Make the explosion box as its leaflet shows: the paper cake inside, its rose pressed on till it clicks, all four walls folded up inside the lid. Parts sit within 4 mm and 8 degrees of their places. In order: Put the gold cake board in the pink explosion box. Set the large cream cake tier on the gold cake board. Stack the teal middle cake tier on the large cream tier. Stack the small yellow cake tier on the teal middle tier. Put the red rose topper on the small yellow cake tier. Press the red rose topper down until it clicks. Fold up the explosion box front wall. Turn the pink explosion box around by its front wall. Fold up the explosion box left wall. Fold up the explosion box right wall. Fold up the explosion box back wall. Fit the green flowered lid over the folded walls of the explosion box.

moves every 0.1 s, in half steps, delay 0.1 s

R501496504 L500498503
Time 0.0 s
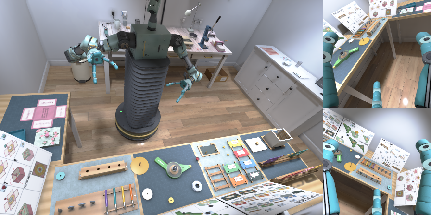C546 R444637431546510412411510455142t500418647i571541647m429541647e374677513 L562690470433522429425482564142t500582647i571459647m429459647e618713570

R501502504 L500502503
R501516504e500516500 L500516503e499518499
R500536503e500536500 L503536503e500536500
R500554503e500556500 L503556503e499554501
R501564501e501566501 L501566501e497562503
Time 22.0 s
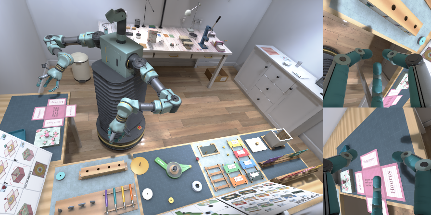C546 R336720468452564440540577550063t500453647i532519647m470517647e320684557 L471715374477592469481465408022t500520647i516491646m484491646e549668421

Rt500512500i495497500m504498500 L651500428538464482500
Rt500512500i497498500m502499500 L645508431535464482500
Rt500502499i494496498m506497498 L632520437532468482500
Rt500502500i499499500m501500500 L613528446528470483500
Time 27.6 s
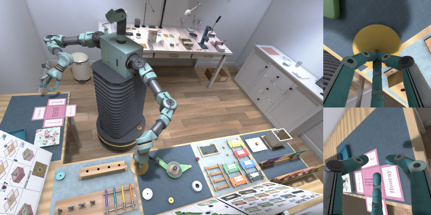C546 R336720468452564440540577550037t500473647i523513646m477513646e320684558 L512736354500600500510500400001t500509646i507496646m493496646e543674418

L497474506500502500500
L488458511500504500500
L471442518500508500500
L445430531500512500500
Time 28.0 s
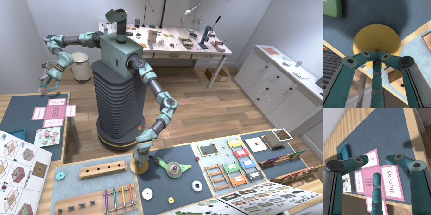C546 R336720468452564440540577550037t500473647i523513646m477513646e320684558 L511731355500600500508500400001t500509646i507496646m493496646e543672418

L417426545500518500500e489476491
L392428560500524500500
L373436572500530500500
L360446578500532500500
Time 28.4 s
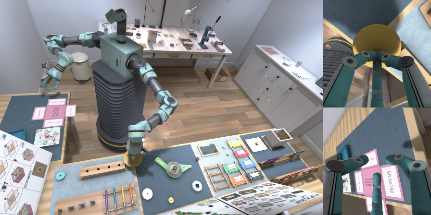C546 R336720468452564440540577550037t500473647i523513646m477513646e320684558 L496721362500600499497499400001t500509646i507496646m493496646e542669416

L353456582500534500500
L350464585500536500500
L350470585500536500500
L350474585500536500500
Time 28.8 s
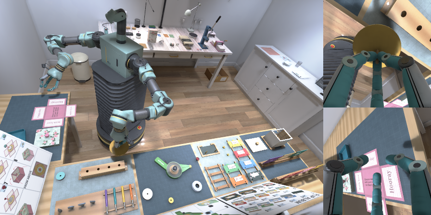C546 R336720468452564440540577550037t500473647i523513646m477513646e320684558 L476715373500600499480499402001t500509646i507496646m493496646e536668413

L349476583500536500500i490507494
L347480584501536499500
L347484584500536500500
L347488584500534500500
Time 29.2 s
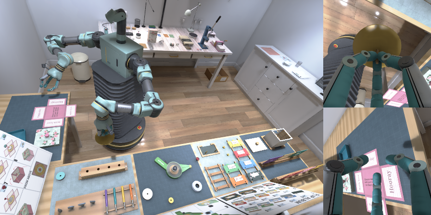C546 R336720468452564440540577550037t500473647i523513646m477513646e320684558 L449712388500600499460499409001t500509646i508496646m493496646e516666405

L348492586500534500500
L348494586501536501500
L348498586501536501500
R501498501 L347500584501536501500
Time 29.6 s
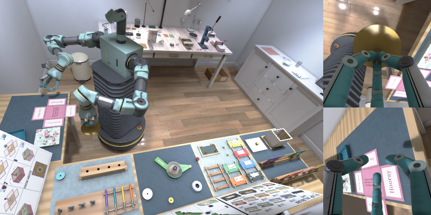C546 R336720468452564440540577550037t500473647i523513646m477513646e320684558 L428711399500600499445500416001t500509646i508496646m493496646e500666403

L347504584500536500500
L349506583500534500500
L350510585500536500500
L350514585499534501500e340524550
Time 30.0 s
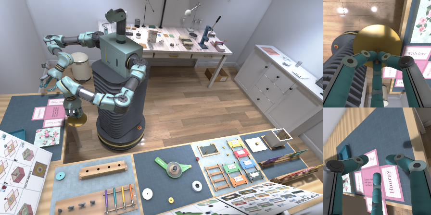C546 R336720468452564440540577550037t500473647i523513646m477513646e320684558 L402713413501600500429500430001t500509646i508496646m493496646e470666406

L350518585499536501500e344534563
L351524583500536503500
L353528582501536501500
L363534578501534501500
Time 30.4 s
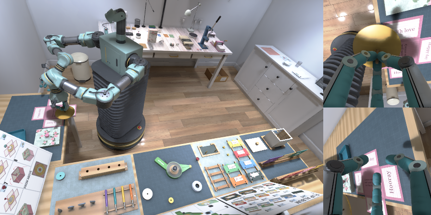C546 R336720469452564440540577550037t500473647i523513646m477513646e320684558 L381716425501600500418500443001t500509646i508496646m493496646e452669413

L378538570499530501500
L401536557499526501500
L427530542499520501500
L455520525
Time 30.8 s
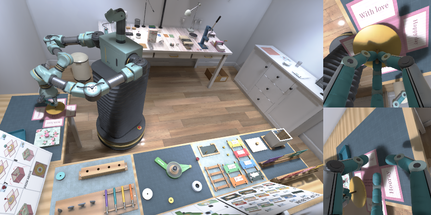C546 R336720469452564440540577550037t500473647i523513646m477513646e320684558 L360722436501600500409501459001t500509646i508496646m493496646e429675430

L478512514m509506494
hold
hold
hold
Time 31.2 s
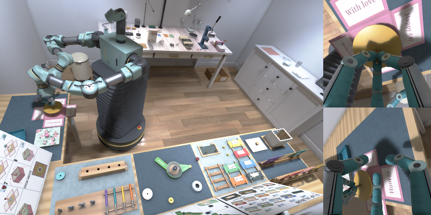C546 R336720469452564440540577550037t500473647i523513646m477513646e320684558 L357724438501600499408500461001t500509646i508496646m493496646e426676433

hold
hold
hold
L507496499
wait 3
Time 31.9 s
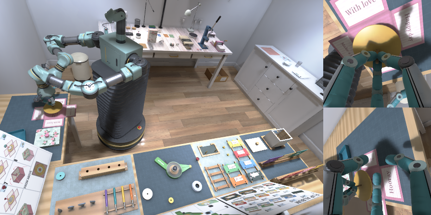C546 R336720469452564440540577550037t500473647i523513646m477513646e320684558 L357724438500600499408500461001t500509646i508496646m493496646e427676433

hold
L506508500
L506520500
L506538500
L506550500
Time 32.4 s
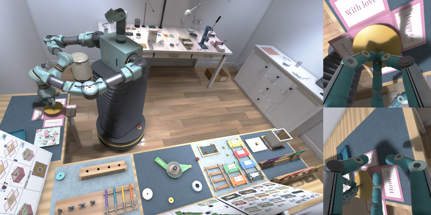C546 R336720469452564440540577550037t500473647i523513646m477513646e320684558 L357727438500600499408500461001t500509646i508496646m493496646e427678433

L504552502
L504544502
L504530502
L504516502t500493496i492505495m507504496
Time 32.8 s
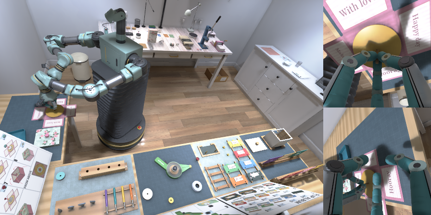C546 R336720469452564440540577550037t500473647i523513646m477513646e320684558 L357734438500600499408500461001t500509646i508496646m493496646e428683434

Lt500498499i497502499m502501499
Lt500501500i501500500m499500500
L503498500t500502500i502499500m498499500
Lt500503500i503498500m498499500
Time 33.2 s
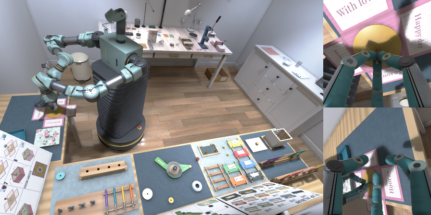C546 R336720469452564440540577550037t500473647i523513646m477513646e320684558 L358736438500600499408500461004t500510647i509496647m491496647e428684434

Lt500504500i504498500m497498500
Lt500504500i504497500m496497500
Lt500503500
hold
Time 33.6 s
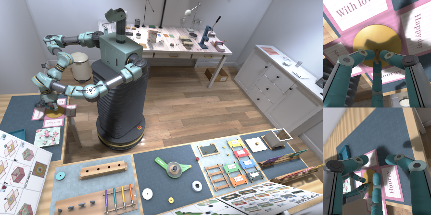C546 R336720469452564440540577550037t500473647i523513646m477513646e320684558 L357736438500600499408500461013t500515647i513493647m488493646e428684434

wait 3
L504488502
L507476499
L517458492497496500500
L531444483494492500500t500504500i503498500m496498500
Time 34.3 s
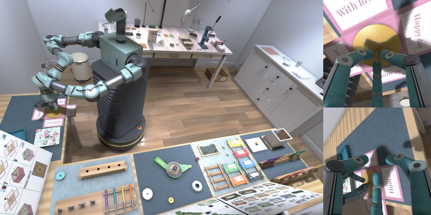C546 R336720469452564440540577550037t500473647i523513646m477513646e320684558 L358734438500600499408500461015t500516647i514492647m486492646e428683433

L557432467489486499500t500513500i511494500m489494500
L582426453486482499500t500520500i517490500m483490500
L609432436483476499500t500524500i522487500m478487500
L628442424480472499500t500521500i520488500m480488500
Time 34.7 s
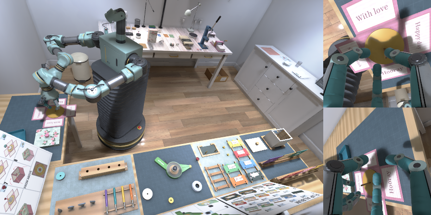C546 R336720469452564440540577550037t500473647i523513646m477513646e320684558 L366724432500600493411497454045t500532647i526485647m474485647e437675424

L640454416480470499500
L646464414479468500500
L649470411479468500500e631470436
L650476410477468502500t500501500
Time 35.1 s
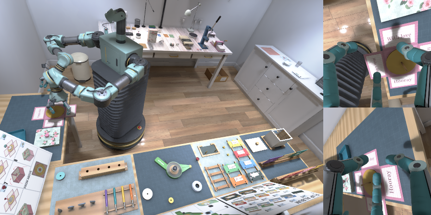C546 R336720468452564440540577550037t500473647i523513646m477513646e320684558 L384718420502599484418492443081t500548647i542476647m458476647e451669413

L650480410476468503500
L650484410476468503500
L650486410476468503500
L650488410476468506500
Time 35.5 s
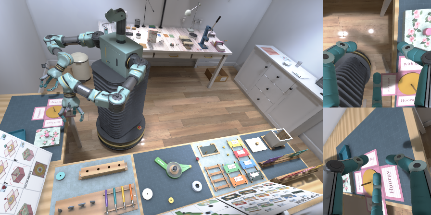C546 R336720469452564440540577550037t500473647i523513646m477513646e320684558 L410714404504595470431481430082t500549647i542475647m457475646e478664404

L650492410476470506500e641510491
L650494410475470509500
L650498410475470509500
L650498410474470510500
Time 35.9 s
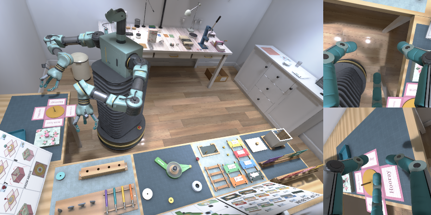C546 R336720468452564440540577550037t500473647i523513646m477513646e320684558 L430713391506592460443471424082t500549647i543475647m457475646e496665403

L650500410474470510500
L650504410474472510500
L649506408474472513500
L649508408474472513500
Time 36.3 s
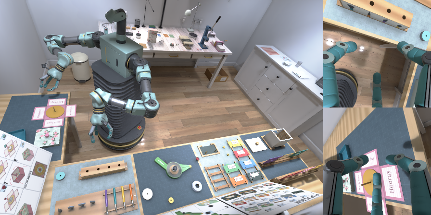C546 R336720468452564440540577550037t500473647i523513646m477513646e320684558 L453714376508586450457457420082t500549647i542475647m457475646e518668406

L649512408472474514500
L649514408472474514500
L648516407472476514500
L646518408471476516500
